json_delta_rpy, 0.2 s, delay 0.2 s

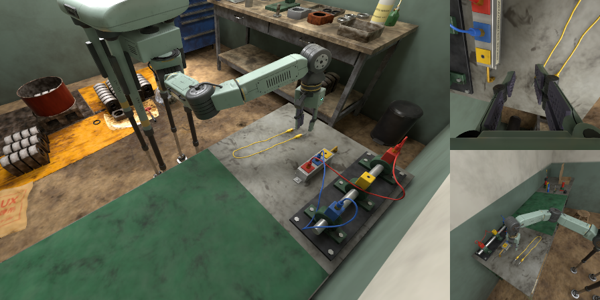R 818 181 117, 15 1 -99, -99 -1 -15, 34. Base. Camera 1012 -448 637, -48 47 -74, 73 69 -3

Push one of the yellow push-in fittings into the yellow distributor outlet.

{"arm": {"position": {"x": -5.9, "y": 6.4, "z": -20.0}, "rotation": {"roll": 0.4, "pitch": 1.5, "yaw": -1.2}}}
